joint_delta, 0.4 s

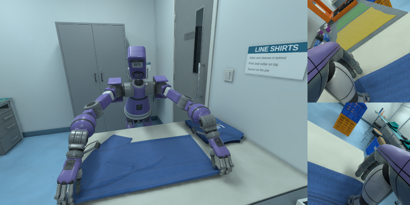R joints 111 27 -71 31 -120 39 -162, 801 -339 829, 20 -3 -98, 97 -16 21, 42, tips 15 19 124, 21 75 126, 4 75 125, -13 76 122. L joints 110 23 -62 31 56 -47 13, 796 281 831, 13 1 -99, -99 -6 -13, 41, tips 15 -19 124, 21 -75 125, 4 -75 125, -13 -76 122. Torso joints 313. Base. Camera 1284 -113 1334, -94 19 -30, 20 98 -2

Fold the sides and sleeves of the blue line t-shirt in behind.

R502501499503499503502499t500500500i500501500m500500500r500500500 L503499501496501498497499t500500500i500500500m500500500r500500500 B500500500
